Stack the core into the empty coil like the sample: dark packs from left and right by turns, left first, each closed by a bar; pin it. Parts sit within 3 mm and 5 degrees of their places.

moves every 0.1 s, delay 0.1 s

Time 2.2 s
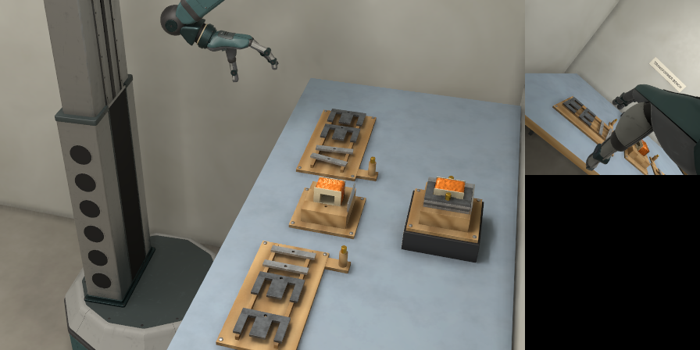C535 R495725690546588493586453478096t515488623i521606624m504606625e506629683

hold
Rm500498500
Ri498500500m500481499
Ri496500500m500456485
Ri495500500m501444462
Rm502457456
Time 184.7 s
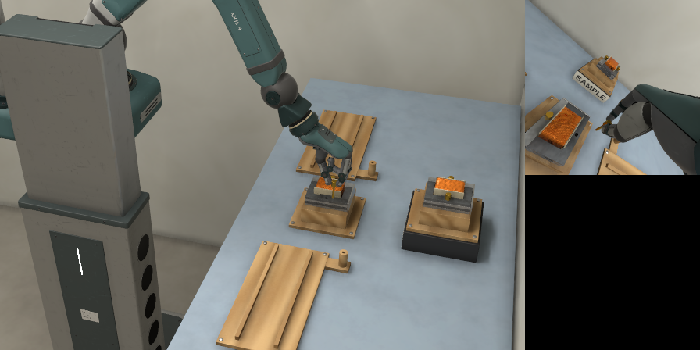C535 R536736583504600498593496463000t515537624i516558625m507544563e462611608

R498510514500498500500
R499506507500499500500
R499503504
hold
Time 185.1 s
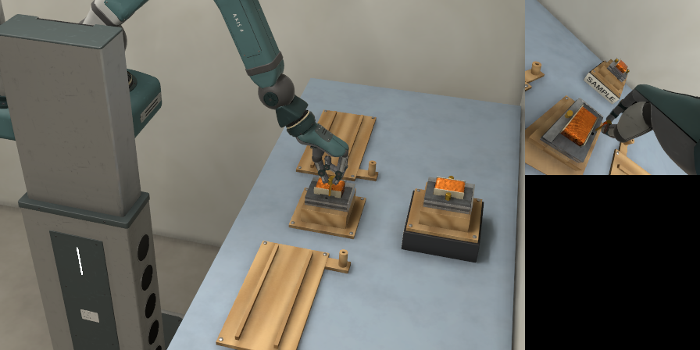C535 R535739589503600499594497466000t515537624i516558625m507544563e464611610

R500501500500500500500t503513496m500501499
hold
hold
hold
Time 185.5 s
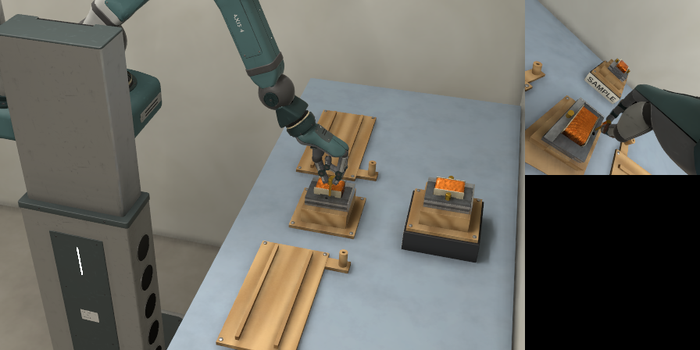C535 R535740589503600499594497466000t516537624i516558625m507545563e464612610

R498502501501501502500
R496503501502501504500
R497505500
R499505500
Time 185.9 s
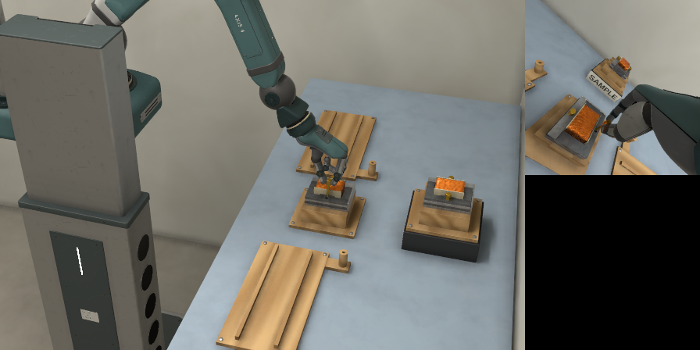C535 R534741589500600501594500465000t516537624i516558625m507545562e465612610

R500504500
R500502500
hold
hold
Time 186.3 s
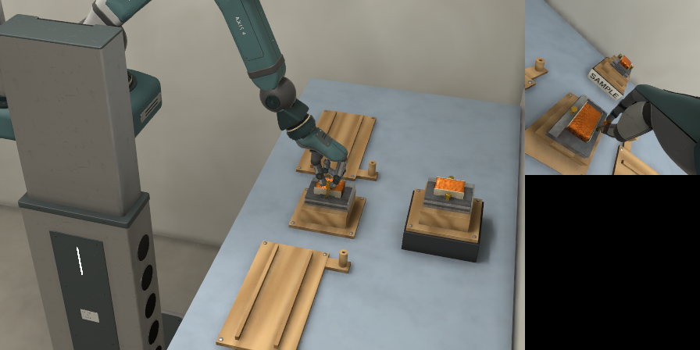C535 R534742589500600501594501465000t516537624i516558625m507545562e465613610

hold
R500505500
R500510501
R500513501
R500512501
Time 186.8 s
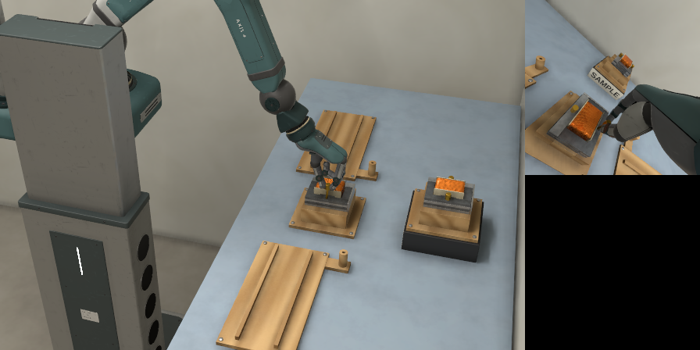C535 R534744589500600501594501465000t516537624i516558625m507545562e467614609

R499510500
R500508500
R500505500
R500503500
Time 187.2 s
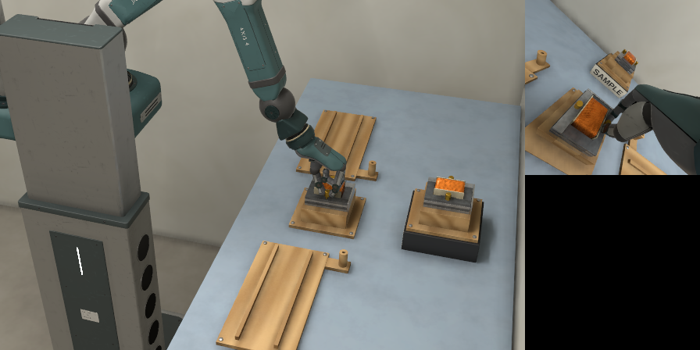C535 R534749589500600501594500465000t516537624i516558625m507545562e469617608

hold
hold
hold
Rt500507498i501493498
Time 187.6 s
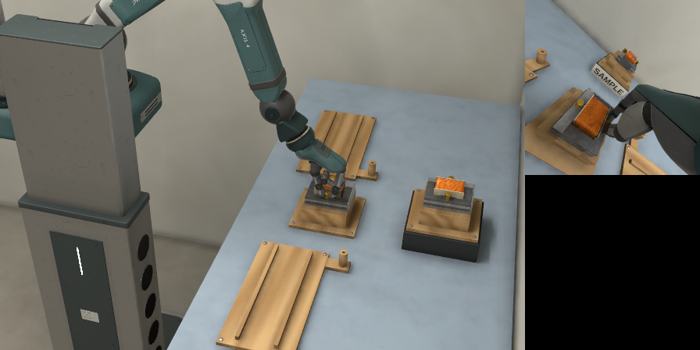C535 R534750589500600501594501465000t516537624i516558625m507545562e470617608

Rt499500500i500499500
Rt500498500i500502500
Rt501496500i500504500
Rt501493500i500506500m500500502
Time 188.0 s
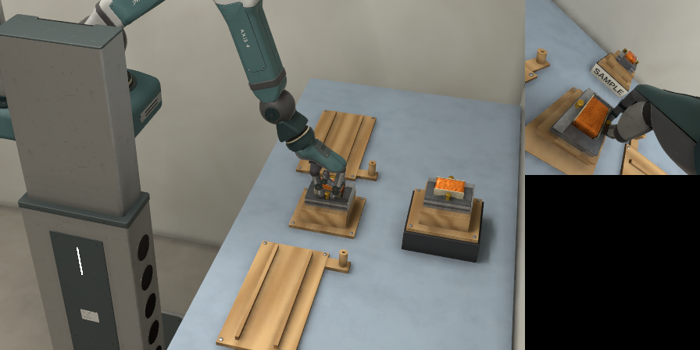C535 R534749589500600501594500465003t515535625i516560626m507545562e470617608

Rt500494500i499506500m500497504
Ri499502500m500500505
Ri499500500m500498505
R499494500m499500507
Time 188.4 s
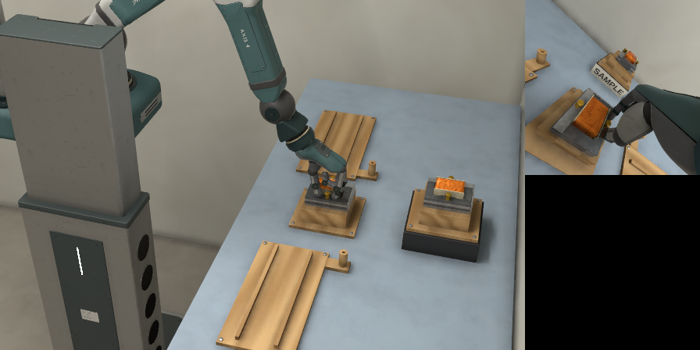C535 R534749589500600501594500465011t516529625i515565626m507544567e470617608

R499483499
R495471497500501500500m499501504
R489462497500502499500m500500502
R479460496499502497500t499489500i500511500m500500502
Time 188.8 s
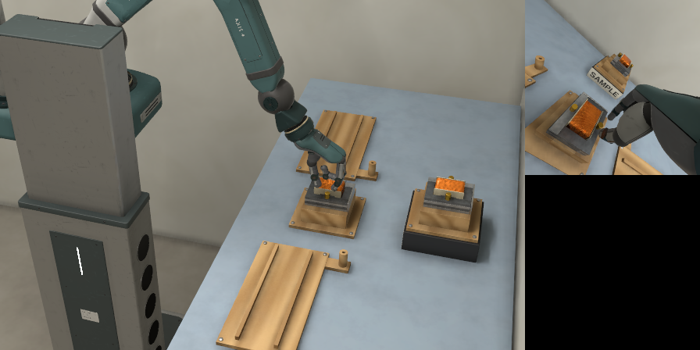C535 R533741589500600501593500464010t516529625i515565626m506543573e466613609

R468464495497503494500t499485500i500515500
R463470494496504492500
R466477495496503493500
R476483496497502495500
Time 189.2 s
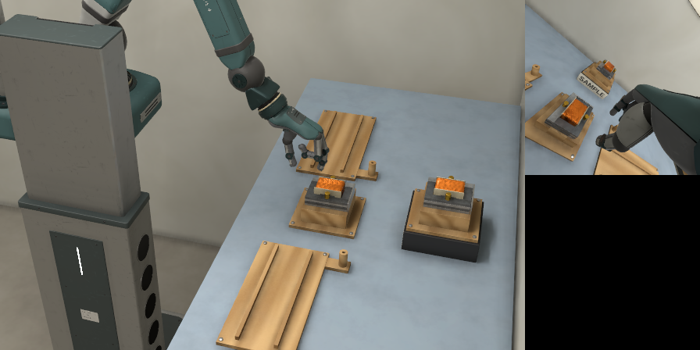C535 R519726587511599496591489460031t515515625i515579626m506543574e447600614

R486490497498502497500
R492495498
R496498499
R498498499
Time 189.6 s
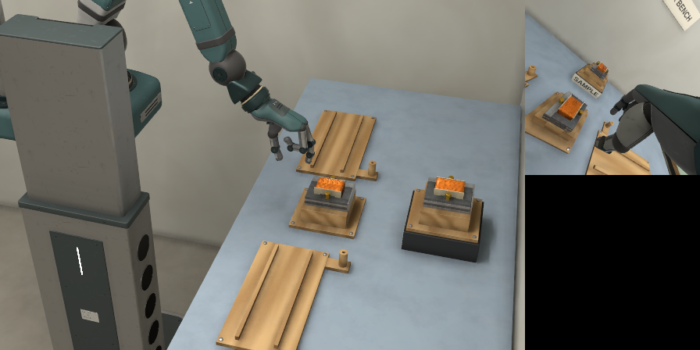C535 R515723586513599494590485459033t515514625i515580626m506543574e442598615

R499499500500500500500
R500500500
hold
hold
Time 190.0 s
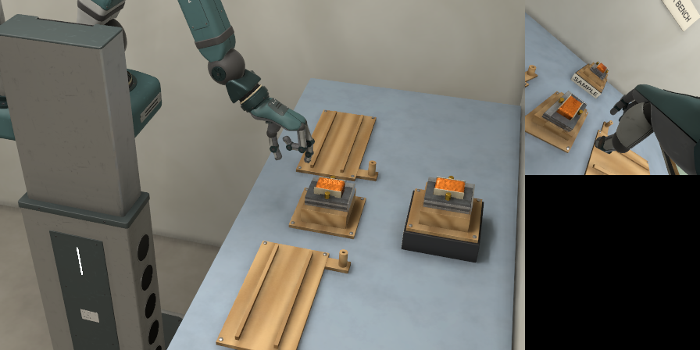C535 R514723586513599494590485459033t515514625i515580626m506543574e442597615

hold
hold
hold
hold
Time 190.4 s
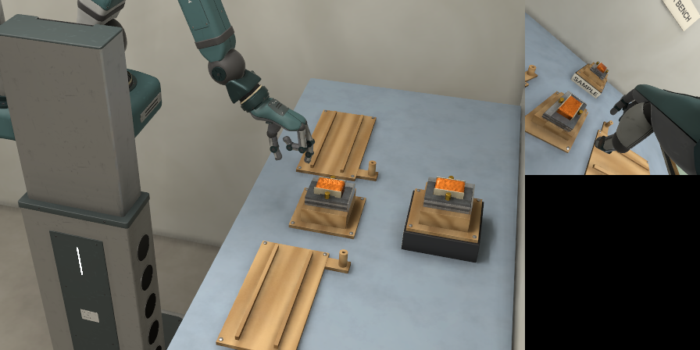C535 R514723586513599494590485459033t515514625i515580626m506543574e442597615

hold
hold
hold
hold
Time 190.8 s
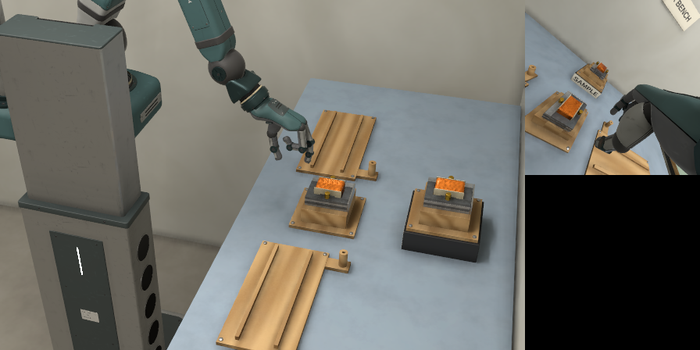C535 R514723586513599494590485459033t515514625i515580626m506543574e442597615

done
